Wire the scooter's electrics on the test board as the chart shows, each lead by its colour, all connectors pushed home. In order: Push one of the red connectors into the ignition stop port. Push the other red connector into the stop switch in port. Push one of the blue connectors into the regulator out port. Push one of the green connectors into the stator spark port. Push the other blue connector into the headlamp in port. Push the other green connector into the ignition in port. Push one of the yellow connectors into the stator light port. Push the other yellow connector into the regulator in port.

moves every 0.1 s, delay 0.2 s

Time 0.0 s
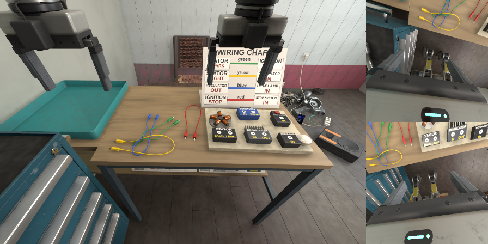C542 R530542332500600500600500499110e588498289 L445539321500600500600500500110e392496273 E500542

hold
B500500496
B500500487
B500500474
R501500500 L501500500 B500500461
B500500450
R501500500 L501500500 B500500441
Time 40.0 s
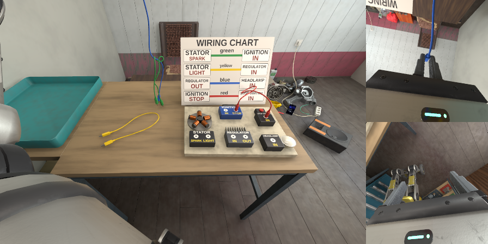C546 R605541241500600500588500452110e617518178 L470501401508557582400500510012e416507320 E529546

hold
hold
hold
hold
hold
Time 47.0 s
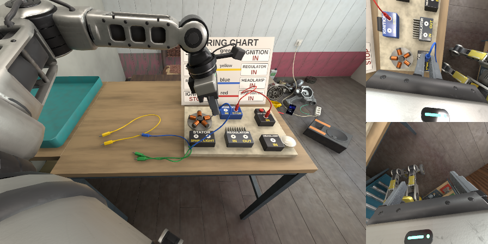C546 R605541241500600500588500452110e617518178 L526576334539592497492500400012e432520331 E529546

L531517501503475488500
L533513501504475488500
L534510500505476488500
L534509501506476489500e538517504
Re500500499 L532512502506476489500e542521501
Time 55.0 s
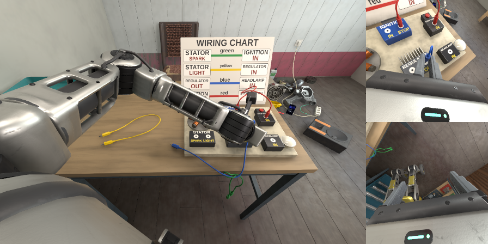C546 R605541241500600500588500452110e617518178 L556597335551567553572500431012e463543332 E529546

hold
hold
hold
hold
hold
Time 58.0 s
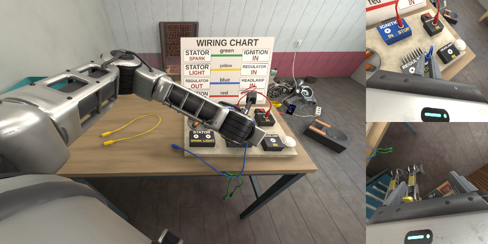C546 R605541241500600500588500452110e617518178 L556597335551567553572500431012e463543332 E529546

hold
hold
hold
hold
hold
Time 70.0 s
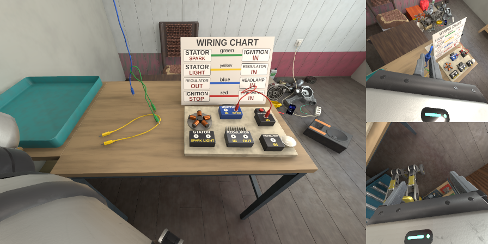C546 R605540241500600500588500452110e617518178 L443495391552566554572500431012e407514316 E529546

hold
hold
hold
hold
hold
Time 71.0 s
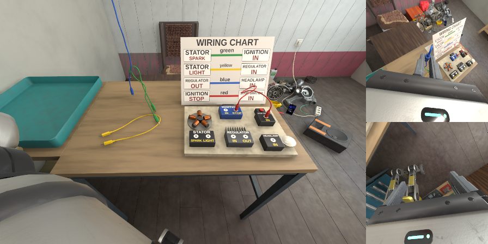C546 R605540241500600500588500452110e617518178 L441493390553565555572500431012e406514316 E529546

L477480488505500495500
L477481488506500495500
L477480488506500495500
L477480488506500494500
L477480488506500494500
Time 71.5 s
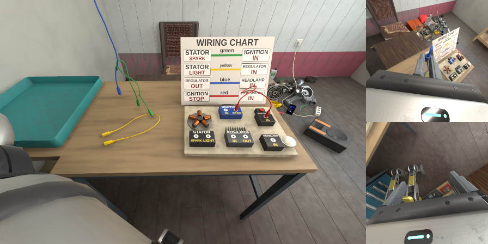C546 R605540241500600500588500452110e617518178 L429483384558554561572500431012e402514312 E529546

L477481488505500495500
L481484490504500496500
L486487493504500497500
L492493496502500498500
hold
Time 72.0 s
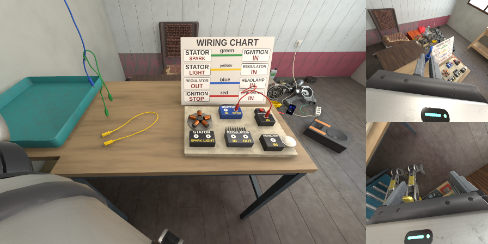C546 R605540241500600500588500452110e617518178 L418473378563542565572500430012e400513310 E529546

hold
hold
hold
hold
hold
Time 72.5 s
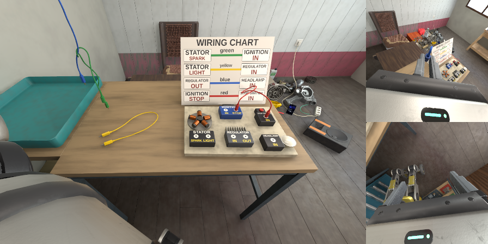C546 R605540241500600500588500452110e617518178 L416472377563541566572500430012e399512309 E529546

L500499500
hold
hold
hold
hold
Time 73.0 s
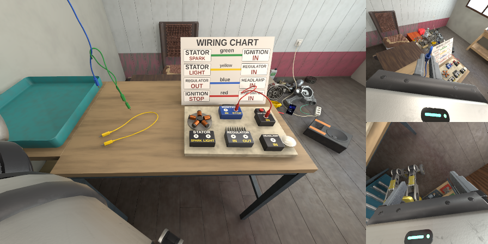C546 R605540241500600500588500452110e617518178 L416472377563541566572500430012e400512309 E529546

hold
hold
hold
hold
hold
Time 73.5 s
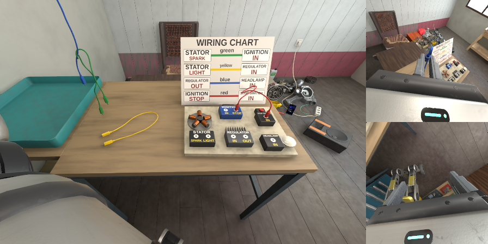C546 R605540241500600500588500452110e617518178 L416472377563541566572500430012e400512309 E529546

hold
hold
hold
hold
hold
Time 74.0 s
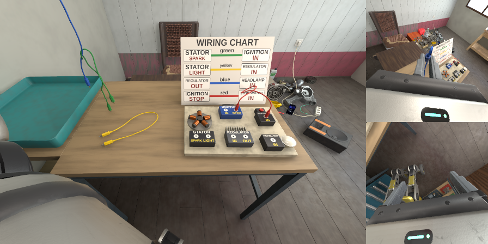C546 R605540241500600500588500452110e617518178 L416472377563541566572500430012e400512309 E529546

hold
hold
hold
hold
hold
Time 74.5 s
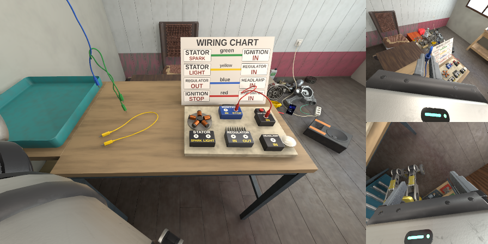C546 R605540241500600500588500452110e617518178 L416472377563541566572500430012e400512309 E529546

hold
hold
hold
hold
hold
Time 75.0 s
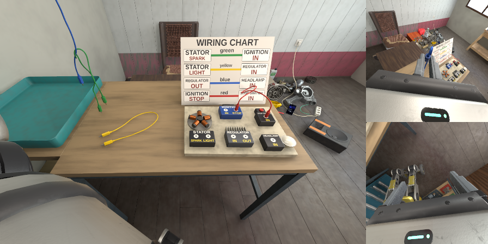C546 R605540241500600500588500452110e617518178 L416472377563541566572500430012e400512309 E529546

hold
hold
hold
hold
hold
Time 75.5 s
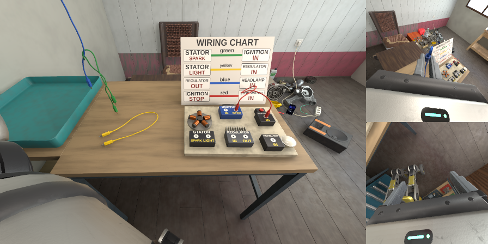C546 R605540241500600500588500452110e617518178 L416472377563541566572500430012e400512309 E529546

hold
hold
hold
hold
hold
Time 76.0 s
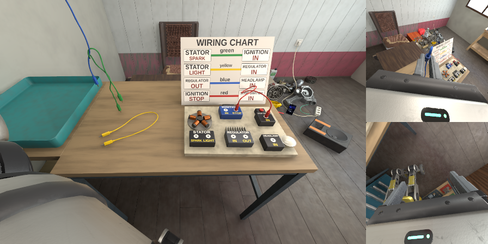C546 R605540241500600500588500452110e617518178 L416472377563541566572500430012e400512309 E529546

hold
hold
hold
hold
hold
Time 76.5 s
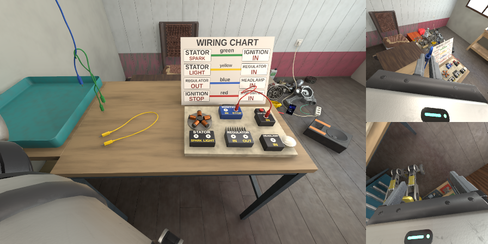C546 R605540241500600500588500452110e617518178 L416472377563541566572500430012e400512309 E529546

hold
hold
hold
hold
hold
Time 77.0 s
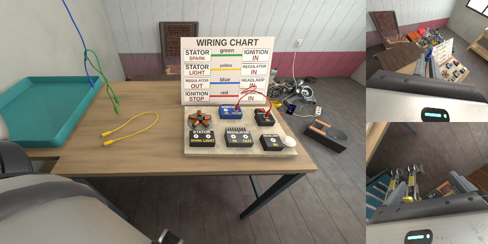C546 R605540241500600500588500452110e617518178 L416472377563541566572500430012e400512309 E529546

hold
hold
hold
hold
hold
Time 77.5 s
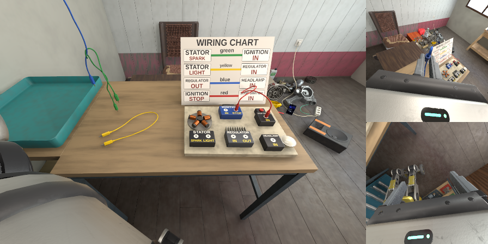C546 R605540241500600500588500452110e617518178 L416472377563541566572500430012e400512309 E529546

hold
hold
hold
hold
hold
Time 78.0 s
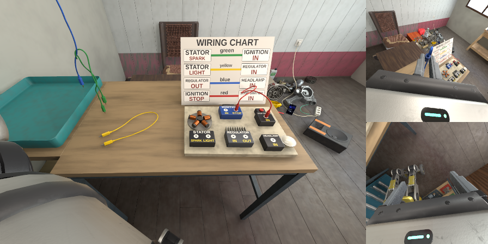C546 R605540241500600500588500452110e617518178 L416472377563541566572500430012e400512309 E529546

hold
hold
hold
hold
hold
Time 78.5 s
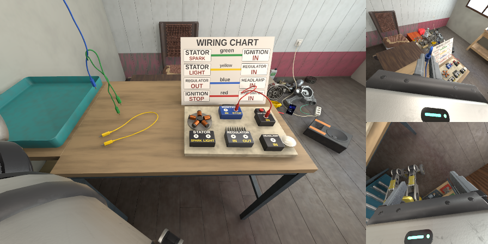C546 R605540241500600500588500452110e617518178 L416472377563541566572500430012e400512309 E529546

hold
hold
hold
hold
hold
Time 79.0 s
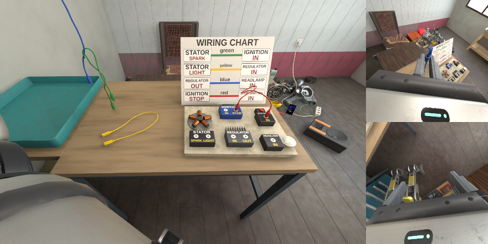C546 R605540241500600500588500452110e617518178 L416472377563541566572500430012e400512309 E529546

hold
hold
hold
hold
hold
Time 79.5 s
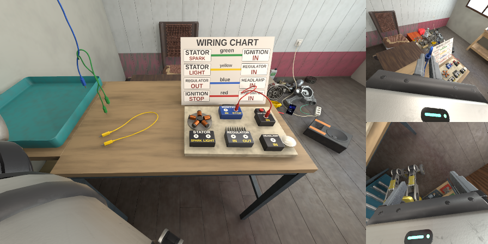C546 R605540241500600500588500452110e617518178 L416472377563541566572500430012e400512309 E529546

hold
hold
hold
hold
hold
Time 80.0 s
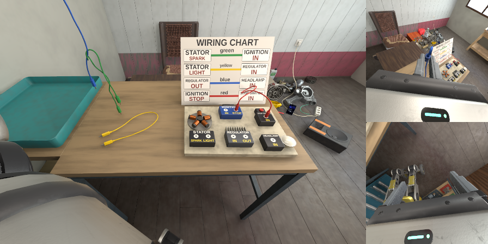C546 R605540241500600500588500452110e617518178 L416472377563541566572500430012e400512309 E529546

hold
L500513500
L501526500
L505537499
L514542495500501500500
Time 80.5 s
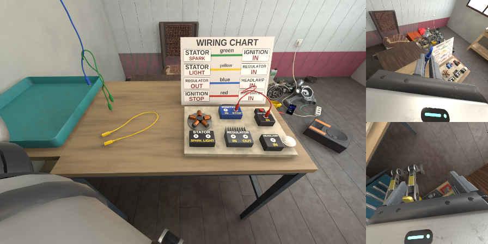C546 R605540241500600500588500452110e617518178 L417476377563541566572500431012e398514309 E529546

L527544490499502501500
L539543487498503502500
L546542486497503502500
Re500499500 L548541486497503502500e490509479
L548541485498504502500e494507484
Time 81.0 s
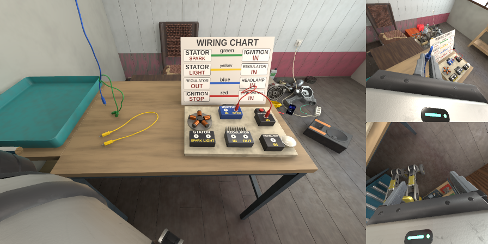C546 R605540241500600500588500452110e617518178 L430499373563544564571501429012e385528293 E529546

L548540485498504502500e496504488
L548541485497503502500e498501493
L548541485498503502500
L548541486498503502500
L548540486498503502500
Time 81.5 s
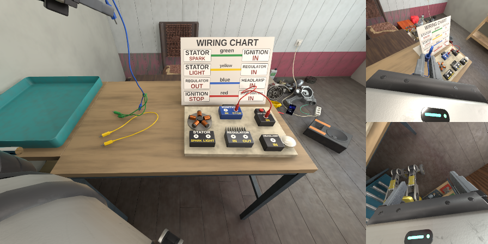C546 R605541241500600500588500452110e617518178 L457521365565549558567500426012e382531285 E529546

L548540485498503502500
L547540485498503503500
L547540485498503503500
L548540486498503502500
L547540486498502502500
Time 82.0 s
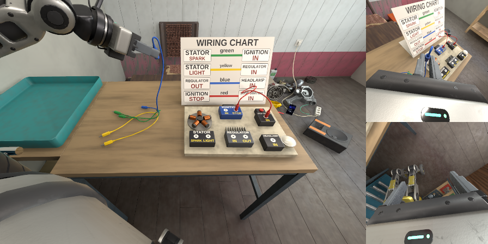C546 R605540241500600500588500452110e617518178 L483543357565554553563501422012e385529292 E529546

L547540485498502502500e529506540
L547539485498503503500e536507540
L547538486498503503500e539512538
L547539486498502502500e545517535
L548537486499502502500e550517532
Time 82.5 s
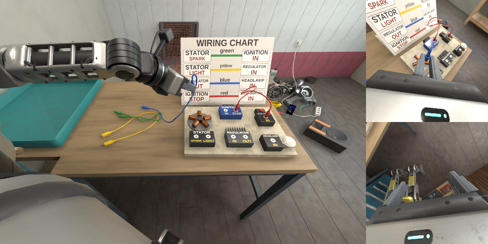C546 R605541241500600500588500452110e617518178 L509566349565559547558500419012e399532312 E529546

L549531485499503503500e552519527
L549524485498503502500e554518521
L550518485498502502500e554514517
L551515485499502502500e556514512
L547518486499502502500e552514506
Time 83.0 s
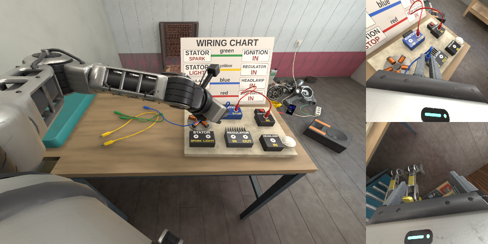C546 R605541241500600500588500452110e617518178 L536583341565564542555500416012e427542329 E529546

L539522488499502502500e542512502
L523525493
L509524497500501501500
L501516499
L499506500
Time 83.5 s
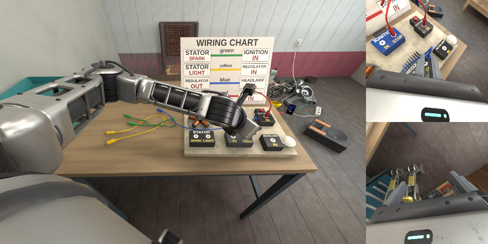C546 R605541241500600500588500452110e617518178 L556594335564567539552501415012e451549332 E529546

L499502501499500500500
hold
hold
hold
hold
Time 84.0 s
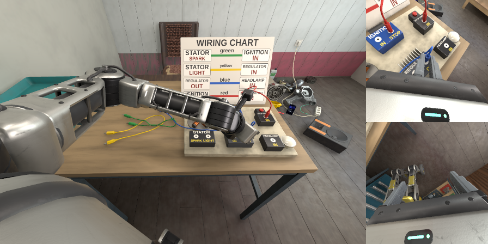C546 R605541241500600500588500452110e617518178 L556598335564567538552500414012e452551331 E529546

L500500499
L500502498501500499500
L500504498
L500505500500500500500
L500507500
L500508500
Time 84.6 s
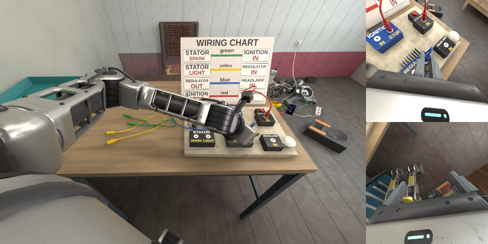C546 R605541241500600500588500452110e617518178 L556598335564566539552500414012e451552331 E529546

L500507500
hold
hold
L500506500
L500510500
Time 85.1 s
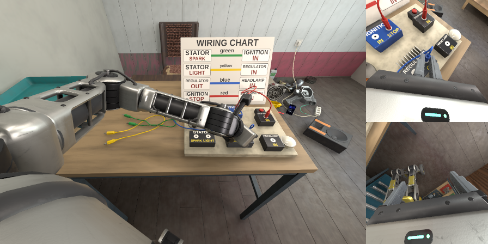C546 R605541241500600500588500452110e617518178 L556600335564566539552500414012e451554330 E529546

L500513500
L500514500
L500514500
hold
hold
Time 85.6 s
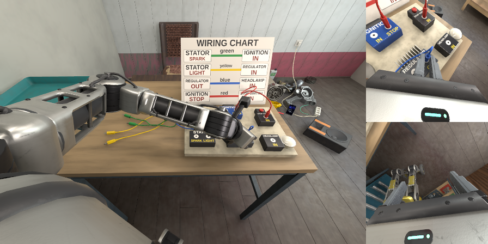C546 R605541241500600500588500452110e617518178 L556602335565565540552501414012e451555330 E529546

L500506500
L500502500
L500499500
L500498500
hold
hold
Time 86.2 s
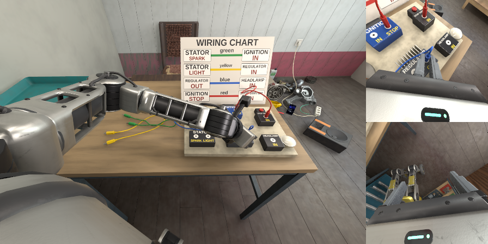C546 R605541241500600500588500452110e617518178 L556602335564566539552500414012e451555330 E529546

L500498500500500500514
hold
hold
hold
L494495497
L485485492499501502500e488486504
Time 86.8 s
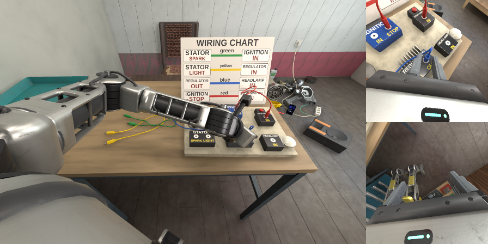C546 R605541241500600500588500452110e617518178 L556601335564566539552500414026e451554330 E529546

L476474492497504506526
L468466497494507511500
L460466505492510516500
L452472512491512520500
L448479516491513521500
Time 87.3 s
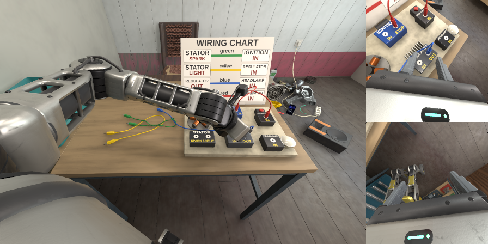C546 R605541241500600500588500452110e617518178 L546591332560574532547501412052e444544332 E529546

L445483518492514521500
L443487519493514522500
L442490520494513522500
L441494521495513523500e487489495
L440497521497513523500e491490496
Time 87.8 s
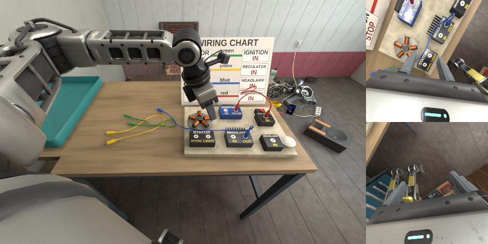C546 R605541241500600500588500452110e617518178 L518580341532594509524501403052e428529330 E529546

L440499522498513523500e491493496
L439501523499513523500e492494496
L440504524500513523500e492496496
L441509524501513524500e493501497
L443517524503513524500e495503498
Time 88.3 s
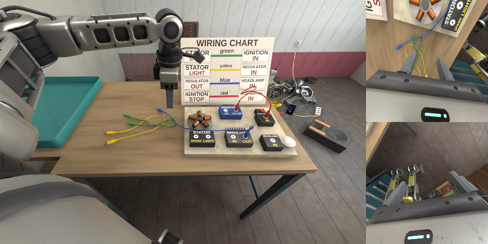C546 R605541241500600500588500452110e617518178 L485578352492600501499501400052e422524328 E529546

L445524523504513523500
L448528523505512523500
L450531522506512522500
L455532520506512520500
L462533518506511517500
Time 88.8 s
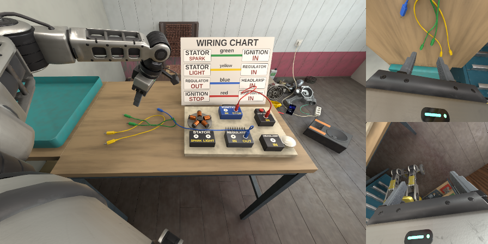C546 R605541241500600500588500452110e617518178 L455588365453587512476501403052e418527326 E529546

L472531514505508513500
L481527509504505508500e504508502
L489519506502503505500
L496510503501502502500
L499504500
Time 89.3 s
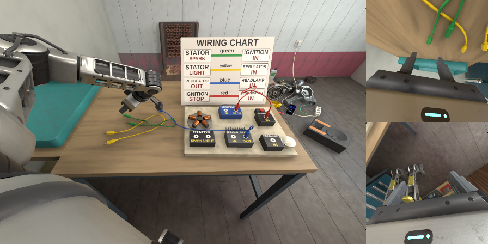C546 R605541241500600500588500452110e617518178 L437605373434570529460500408052e418533326 E529546

hold
hold
hold
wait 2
L499507500500499500473
L499515500500498500500
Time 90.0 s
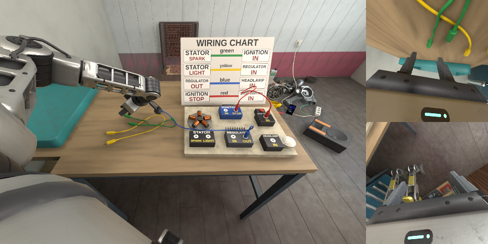C546 R605541241500600500588500452110e617518178 L436607374434568531458500409052e418534326 E529546

L499520500
L500520500
L500515500
L500509500
hold
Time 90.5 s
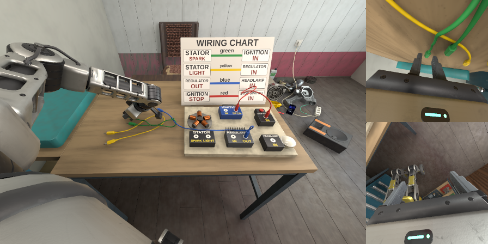C546 R605541241500600500588500452110e617518178 L436616374433568529460500408025e421537327 E529546

hold
L500502500499500500475
hold
hold
hold
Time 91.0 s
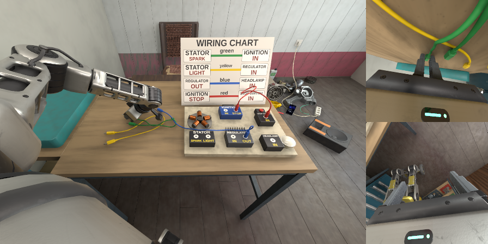C546 R605541241500600500588500452110e617518178 L436617374433568529460500408012e422539327 E529546

hold
hold
L496494505500502500500
L492485511500505500500
L488477518500507500500
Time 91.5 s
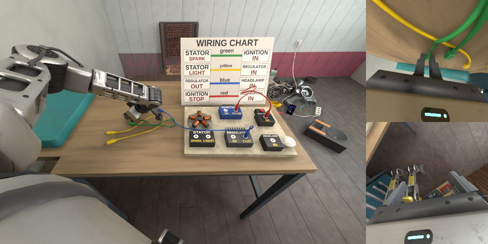C546 R605541241500600500588500452110e617518178 L436617374433568529460500408012e422539327 E529546

L485473522500509500500
L483475525500509500500
L482478528501509500500
L481482530501508500500
L481485531500508500500e493493497
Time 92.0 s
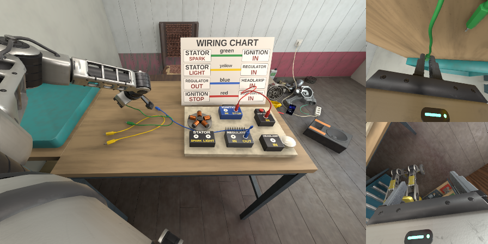C546 R605541241500600500588500452110e617518178 L428604385438568539447500415012e414533324 E529546

L481485532500508500500e496493497
L480485531500508500500e497495498
L480486531500508500500
L480486531501508500500
L481486529501508500500
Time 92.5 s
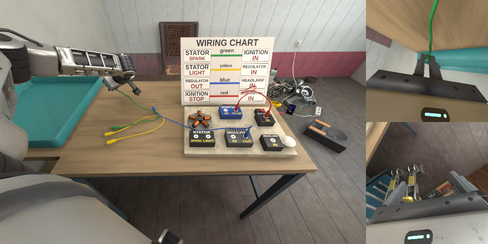C546 R605541241500600500588500452110e617518178 L417596402445568547435499424012e411530322 E529546

L482487527500507500500
L484489523500506500500
L486491518501505500500
L487492516501504500500
L487492515500504500500
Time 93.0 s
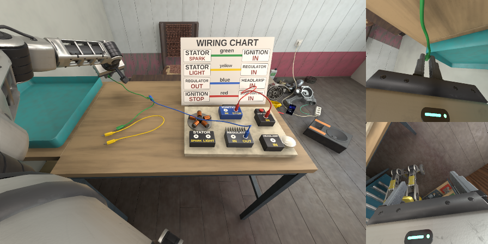C546 R605541241500600500588500452110e617518178 L407589417451568554425500433012e411530322 E529546

L487492515500504500500
L487492515500504500500
L489493513500503500500
L491495510501502500500
L495497505
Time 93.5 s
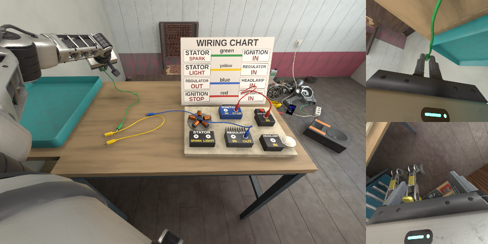C546 R605541241500600500588500452110e617518178 L400585425456569558421500439012e414530324 E529546

hold
L500499500
hold
L501499498499500500500
L510493490497497498500
L521486481494494495500
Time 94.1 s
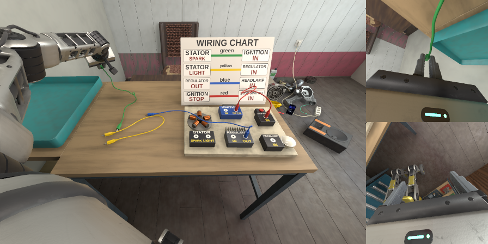C546 R605541241500600500588500452110e617518178 L398584427456568559420500440012e415531325 E529546

L531478472491491492500e495482496
L538474466489489491500e498481497
L541472463488488490500e501482498
L542471462489488489500
L543471462489488488500
